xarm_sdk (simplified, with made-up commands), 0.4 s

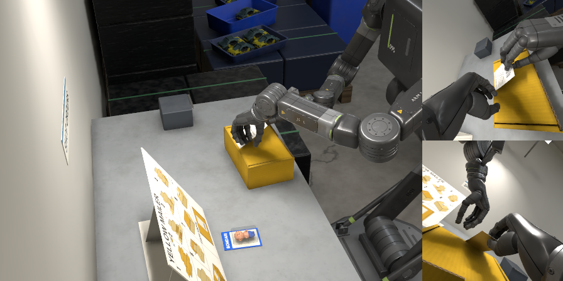R 487 -40 146, 84 8 -53, 53 6 85, 0, tips 15 41 123, 21 53 125, 4 53 125, -12 49 121, -28 51 109. L 535 45 139, -1 3 -100, -48 88 3, 16, tips 15 -31 124, 21 -62 125, 4 -62 125, -12 -63 122, -27 -65 109. Base. Camera 842 1338 1085, -11 -81 -58, -98 17 -5
right.set_servo_cartesian([486.7, -39.5, 145.8, 122.2, 0.5, 95.5])
right.set_gripper_position(0)
right.move_thumb(15.5, 41.5, 123.2)
right.move_index(21.2, 52.7, 124.8)
right.move_middle(4.4, 53.5, 124.6)
right.move_ring(-12.0, 49.1, 120.9)
right.move_little(-27.5, 51.2, 108.9)
left.set_servo_cartesian([534.6, 45.2, 139.0, 178.3, 0.2, -151.6])
left.set_gripper_position(140)
left.move_thumb(15.0, -31.2, 124.3)
left.move_index(20.9, -61.8, 125.1)
left.move_middle(4.2, -62.1, 125.5)
left.move_ring(-12.3, -63.1, 121.7)
left.move_little(-27.0, -65.1, 109.1)
base.move(0.0, 0.0, 0.0)

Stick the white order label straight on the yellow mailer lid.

right.set_servo_cartesian([473.2, -41.4, 119.2, 122.3, 0.6, 95.5])
right.set_gripper_position(5)
right.move_thumb(16.3, 47.6, 121.1)
right.move_index(20.6, 47.0, 122.6)
right.move_middle(3.8, 50.6, 123.2)
right.move_ring(-12.2, 49.9, 121.3)
right.move_little(-27.6, 51.8, 108.9)
left.set_servo_cartesian([544.7, -6.4, 119.2, 178.4, 0.2, -154.2])
left.set_gripper_position(139)
left.move_thumb(15.3, -31.0, 123.9)
left.move_index(20.9, -62.0, 125.2)
left.move_middle(3.5, -61.9, 125.1)
left.move_ring(-12.4, -63.6, 121.8)
left.move_little(-27.1, -65.5, 109.0)
base.move(0.1, 0.0, 0.0)
